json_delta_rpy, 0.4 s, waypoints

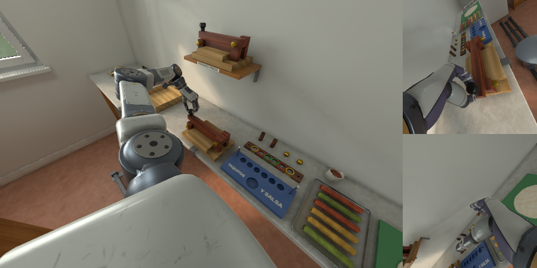R 522 -162 367, 26 96 -10, 92 -27 -27, 96, tips 15 -12 123, 21 106 124, 4 106 125, -13 107 122, -28 104 102. L 331 690 151, -1 -4 -100, -56 83 -2, 25, tips 15 -27 124, 24 -67 125, 6 -66 125, -10 -43 56, -22 -42 51. Base. Head 63 46. Camera 88 72 634, 31 62 -72, 89 -45 0

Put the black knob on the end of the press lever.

{"right": {"position": {"x": -0.7, "y": -0.5, "z": 0.5}, "rotation": {"roll": 0.0, "pitch": -0.1, "yaw": 0.0}}, "left": {"position": {"x": -1.6, "y": -0.9, "z": -0.8}, "rotation": {"roll": 0.1, "pitch": 0.2, "yaw": 16.4}, "grip": 0.38, "thumb": {"thumb_x": 0.3, "thumb_y": 7.2, "thumb_z": 0.3}, "index": {"index_x": 0.8, "index_y": -6.7, "index_z": 0.2}, "middle": {"middle_x": 0.0, "middle_y": -7.7, "middle_z": 0.4}, "ring": {"ring_x": -0.3, "ring_y": 0.3, "ring_z": -0.1}, "little": {"little_x": 0.5, "little_y": 0.3, "little_z": 0.2}}, "base": {"forward": 0.0, "left": 0.1, "turn_left": 0.0}, "head": {"pan": -0.1, "tilt": 0.0}}
